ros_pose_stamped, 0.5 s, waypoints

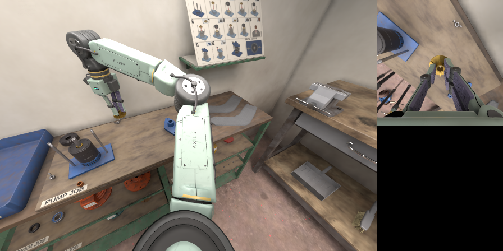R 720 262 166, 1 -1 -100, 94 -34 1, 18. Base. Camera 239 -7 486, 74 -7 -67, -9 -100 0
pose: {position: {x: 0.7199, y: 0.2625, z: 0.1664}, orientation: {x: 0.818, y: 0.576, z: 0.001, w: 0.004}}
gripper: {position: 0.0180}
base: {forward: 0.0000, left: 0.0000, turn_left: 0.000}

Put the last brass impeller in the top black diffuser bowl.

pose: {position: {x: 0.5998, y: 0.3537, z: 0.2383}, orientation: {x: 0.842, y: 0.540, z: 0.000, w: 0.003}}
gripper: {position: 0.0094}
base: {forward: -0.0001, left: 0.0000, turn_left: 0.000}
